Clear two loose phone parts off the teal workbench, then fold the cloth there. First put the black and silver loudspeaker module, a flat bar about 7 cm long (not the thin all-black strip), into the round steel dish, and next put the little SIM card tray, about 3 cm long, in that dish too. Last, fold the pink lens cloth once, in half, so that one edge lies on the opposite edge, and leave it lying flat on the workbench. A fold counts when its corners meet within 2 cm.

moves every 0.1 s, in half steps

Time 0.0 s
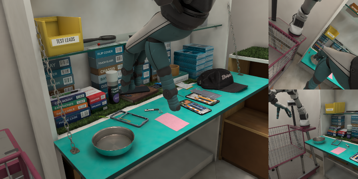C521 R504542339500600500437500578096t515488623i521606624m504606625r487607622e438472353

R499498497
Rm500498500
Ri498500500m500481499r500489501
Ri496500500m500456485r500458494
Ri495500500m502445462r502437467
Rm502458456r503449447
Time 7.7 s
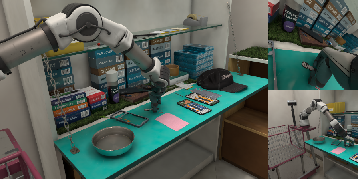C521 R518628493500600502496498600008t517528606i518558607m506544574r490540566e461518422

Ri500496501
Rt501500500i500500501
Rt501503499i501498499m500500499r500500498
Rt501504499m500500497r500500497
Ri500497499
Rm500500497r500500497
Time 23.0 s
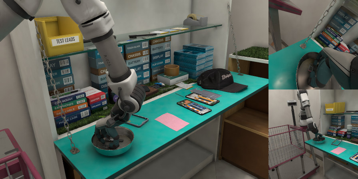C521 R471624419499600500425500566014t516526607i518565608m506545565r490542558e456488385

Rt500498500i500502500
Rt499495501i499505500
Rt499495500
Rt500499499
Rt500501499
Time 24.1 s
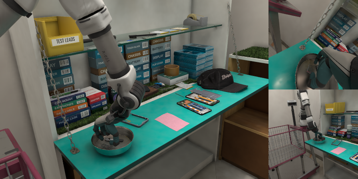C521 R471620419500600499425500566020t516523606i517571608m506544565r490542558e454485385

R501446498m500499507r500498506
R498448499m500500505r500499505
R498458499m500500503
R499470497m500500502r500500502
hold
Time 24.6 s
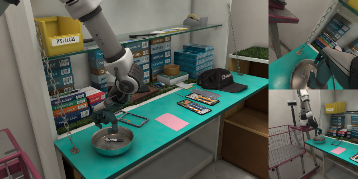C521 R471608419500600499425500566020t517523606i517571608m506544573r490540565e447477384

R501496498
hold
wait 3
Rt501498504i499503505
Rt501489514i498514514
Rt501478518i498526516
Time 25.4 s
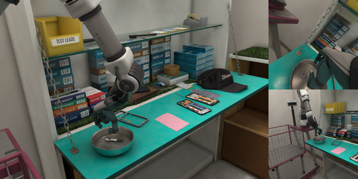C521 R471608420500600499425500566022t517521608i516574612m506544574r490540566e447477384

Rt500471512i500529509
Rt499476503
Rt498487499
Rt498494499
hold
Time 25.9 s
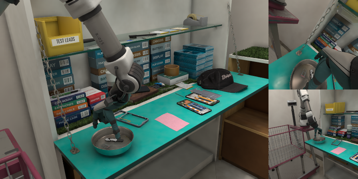C521 R471608420500600499425500566072t516488623i516604624m506544574r490540566e447477384

Rt499499500
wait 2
R508498502t500509501i499491501
R519498511t500512501i499488501
R534498521501502498500t500514501i499488500
R551498531501504498500t500510501i500494499
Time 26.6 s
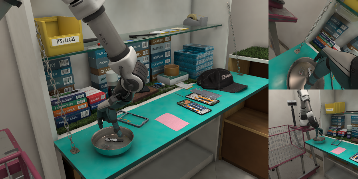C521 R475608422500600499425500566054t515498625i515591626m506544574r490540566e448479385

R567498540503506499500i500492499
R581500547504508497500t500503498i500489500
R589500554503510495500t500508499i500489500
R591498555503512495500t500510500i500488500
R592498556504512497500t500511500i500495500
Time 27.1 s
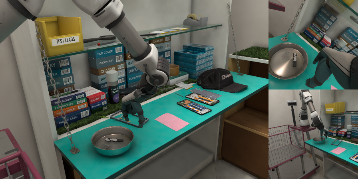C521 R494609435502600501430501571038t515508624i515579625m506544574r490540566e456489391

R591500555504512497500t500511500i500495500
R591500555505512496500t500499500
R587498553505510496500t500502500i501492499m500500499r500500499
R582498550502508497500t500503500i500498500m500500501r500500501
R572500543502506497500m500500501r500500501
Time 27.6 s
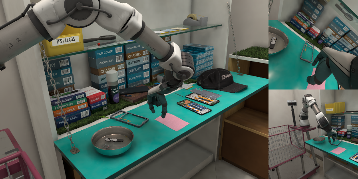C521 R521609452504600503438500578024t515518625i515569625m506543573r490540566e465506399

R557500534t500501500i500501500m500500501
R540498522501502498500t500502500i500501500
R521496512
Rr500500499
R499498497
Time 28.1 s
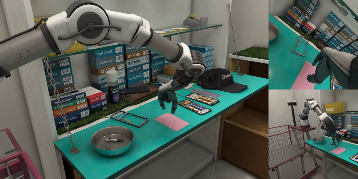C521 R530609458505600504439500579022t515521625i515572625m506543574r490540567e469516403

hold
hold
hold
R506504506
R512516516
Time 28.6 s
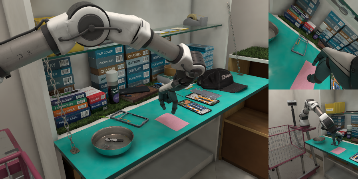C521 R531611459505600504439500579022t515521625i515572625m506543574r490540566e469517403

R517532523503500499500
R520542525
R515544518
R505536507
R500526500
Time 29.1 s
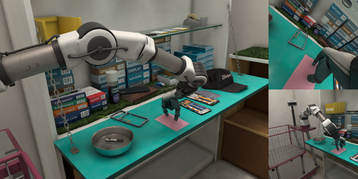C521 R534622464505600505439500579022t515521625i515572625m506543574r490540566e472531407

R501518498
R499508497
hold
Rt499500500
hold
Rt499505500i500495500
hold
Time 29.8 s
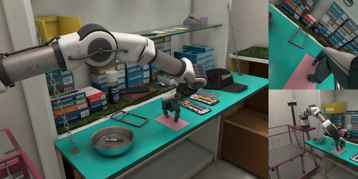C521 R535623464506600505439500579020t515523624i515571626m506543574r490540566e472532407

R499502497
hold
Rt501505499i501495499m500500497r500500498
Rr500500497
Ri500496499m500500497r500500497
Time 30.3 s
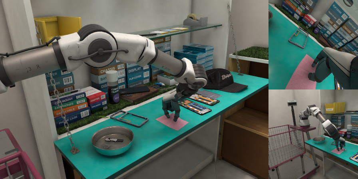C521 R535623464506600505439500579012t515527624i516564625m506543572r490540563e472532407

Rm500500497r500500497
Rr500501498
Rm500500498
Rt500503500
hold
Ri500499500
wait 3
Rt501502500i500499500
hold
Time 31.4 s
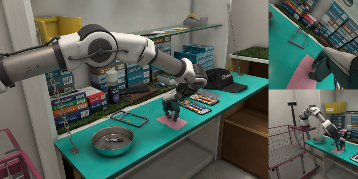C521 R535623464506600505439500579009t515530624i516562624m507543569r490541561e472532407

Rt501503500
Ri500499500
Ri500498500
Rt500503499
hold
hold
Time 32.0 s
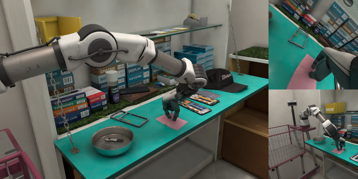C521 R535623464506600505439500579005t515532623i516560624m507543569r490541561e472532407

Rt500502500i500499500
hold
hold
Ri500499500
Rt500502500
Ri500498500
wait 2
Rt500502500i500498500
hold
Ri500498500
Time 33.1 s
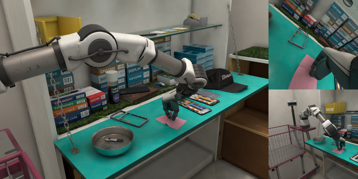C521 R535623464505600505439499579000t515536624i516558625m507543569r490541561e472533407

Rt500502499i500497499
hold
hold
Rt500501500i500498500
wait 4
Ri500498499
hold
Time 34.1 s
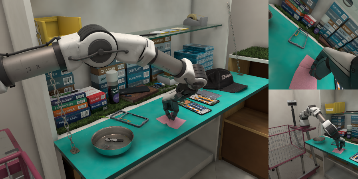C521 R535623464505600505439499579000t515538623i516556625m507543569r490541561e472533407

hold
hold
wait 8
R497494496
R497488496
R500476496
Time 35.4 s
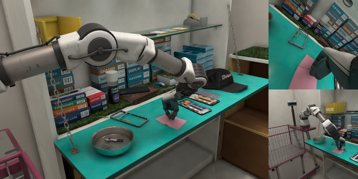C521 R534622464505600505439500579000t515538623i516555624m507543569r490541561e472532407

R500464496498502499500r500500499
R504454493493502496500
R506446490490500492500t500501501i500500501m500500506r500499505
R510444483487500490500
R512444479483502489500i500499501
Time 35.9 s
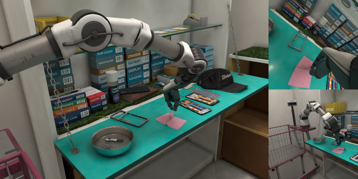C521 R537609461511599496440510580000t515539624i516555625m507543574r490540565e469522407

R513450480485502490500t500503501i500497501
R513454480489502491500i500497500
R508472486494500494500i500497500
Rt500505498i501493498m500500499r500500499
Rm500500497r500500497
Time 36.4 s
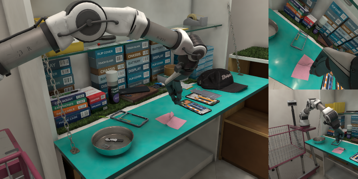C521 R539602458517598490441519579000t515541625i516552626m507543574r490540565e466516409

Ri501494498
R497500501502500501500t500499500i500501500r500500499
R494504503t500489500i498515501m500500501r500500502
R492510507505500503500t500482500i498519500m500500503r500500503
R488516514508498507500i499518500
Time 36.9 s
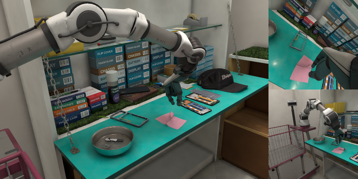C521 R538604460516598491441517579007t515532625i515563626m507543573r490540565e467516409

R484526516513498510500i500509499
R481532522517498511500
R485534515517500511500
R490536510513498510500
R495526504
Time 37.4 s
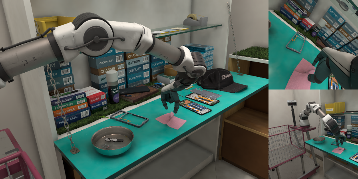C521 R534614465506600504439500579021t515522624i515572625m507543575r490540566e470525407

R497520501503500502500
R499510497
hold
hold
hold
R498506499
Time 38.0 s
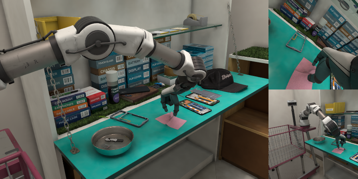C521 R534616465506600505439500579021t515522624i515572625m507543575r490540566e471527406

R497516498499500502500
R497522498
R497524496
R499520497
R499514497
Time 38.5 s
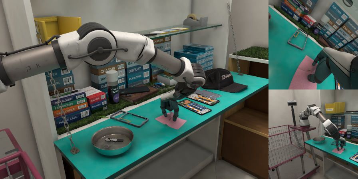C521 R533623465505600504439499579021t515522624i515572625m507543575r490540566e472531407

R499506497
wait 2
Rt501505500i500495500
hold
Rt500505500
Rt500504499i500497499m500500499
